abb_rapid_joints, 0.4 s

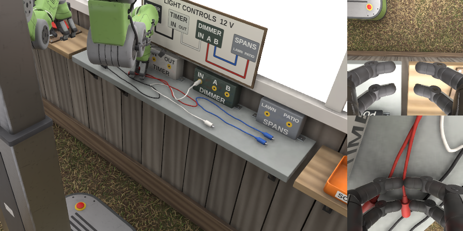R joints -34 5 52 28 153 103 -31, 465 90 -1, -5 7 -100, -85 -53 0, 0, tips 19 -9 131, 18 5 131, -18 13 130, -18 -13 130. L joints 38 -18 44 90 114 155 -14, 353 410 88, 0 0 -100, 0 100 0, 25, tips 18 21 131, 18 -21 131, -18 -21 131, -18 21 131. Torso joints 751. Base. Camera -416 -766 760, 63 48 -61, 64 -76 7
T_ROB_R: MoveAbsJ [-34.1,5.1,52.3,28.4,152.8,103.2,-30.6], vmax, fine, tool0;
T_ROB_R: g_MoveTo 0.0;
T_ROB_R: Set_thumb [18.6,-9.2,130.6];
T_ROB_R: Set_index [18.4,5.5,130.5];
T_ROB_R: Set_middle [-18.4,12.7,129.7];
T_ROB_R: Set_ring [-18.4,-12.7,129.8];
T_ROB_L: MoveAbsJ [37.8,-18.3,43.8,90.1,114.1,154.7,-13.7], vmax, fine, tool0;
T_ROB_L: g_MoveTo 25.5;
T_ROB_L: Set_thumb [18.4,20.7,130.7];
T_ROB_L: Set_index [18.4,-20.8,130.8];
T_ROB_L: Set_middle [-18.4,-20.8,130.8];
T_ROB_L: Set_ring [-18.4,20.9,130.8];
Set_torso [750.7];
Set_base [0.0,0.0,0.0];

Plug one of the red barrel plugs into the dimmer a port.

T_ROB_R: MoveAbsJ [-33.9,1.2,56.9,30.5,151.6,106.7,-31.0], vmax, fine, tool0;
T_ROB_R: g_MoveTo 0.2;
T_ROB_R: Set_thumb [18.6,8.4,118.0];
T_ROB_R: Set_index [18.4,-18.3,111.5];
T_ROB_R: Set_middle [-18.4,-10.8,112.9];
T_ROB_R: Set_ring [-18.4,11.5,112.5];
T_ROB_L: MoveAbsJ [37.8,-18.4,43.9,90.2,114.0,154.7,-13.7], vmax, fine, tool0;
T_ROB_L: g_MoveTo 25.8;
T_ROB_L: Set_thumb [18.4,20.7,131.0];
T_ROB_L: Set_index [18.4,-21.1,131.0];
T_ROB_L: Set_middle [-18.4,-21.1,131.0];
T_ROB_L: Set_ring [-18.4,21.1,131.0];
